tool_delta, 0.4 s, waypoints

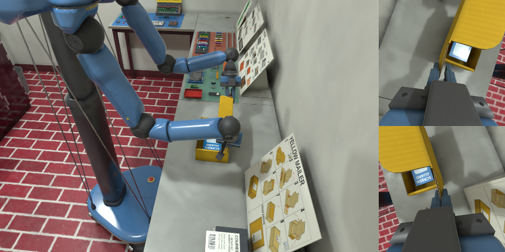R 162 807 792, 12 87 48, 96 3 -29, 6. L 201 807 1096, 0 87 -49, -100 -3 -5, 17. Base. Camera 1773, 0 66 75, 100 0 0

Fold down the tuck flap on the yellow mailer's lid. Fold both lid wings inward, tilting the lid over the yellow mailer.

R499498500497500504494 L500502500503500498483 B500500500
